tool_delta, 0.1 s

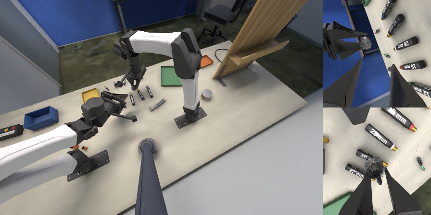R -155 513 412, -7 100 5, -94 -8 32, 27. L -193 508 318, 16 37 91, -40 87 -29, 54. Camera 626, 0 88 47, 100 0 0

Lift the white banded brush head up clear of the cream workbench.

R500500500500500500495 L517488507509491492500
